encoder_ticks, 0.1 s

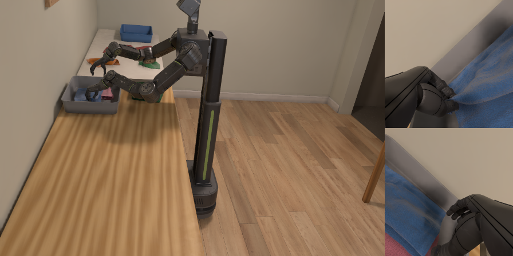R joints 48 26 -45 93 25 -81 41, 617 -131 143, 4 0 -100, 100 1 4, 59, tips 13 3 104, 18 75 106, 4 75 105, -11 76 102, -24 77 91. L joints 47 25 -60 86 10 -63 59, 637 102 67, 23 0 -97, -97 -1 -23, 3, tips 13 -30 105, 18 -45 106, 5 -47 106, -11 -38 102, -23 -40 91. Torso joints 744. Base. Camera 335 2164 964, -14 -88 -46, -99 11 10
2599,2345,1533,3110,2336,1126,2520,59,13,3,104,18,75,106,4,75,105,-11,76,102,-24,77,91,2581,2334,1364,3024,2162,1333,2714,3,13,-30,105,18,-45,106,5,-47,106,-11,-38,102,-23,-40,91,744,0,0,2048

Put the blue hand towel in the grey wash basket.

2599,2345,1533,3110,2336,1126,2520,60,13,4,104,18,75,106,4,75,105,-10,76,102,-23,78,91,2558,2340,1362,3025,2124,1358,2735,0,17,-65,86,16,-24,96,4,-36,101,-11,-38,102,-23,-40,91,744,0,0,2048
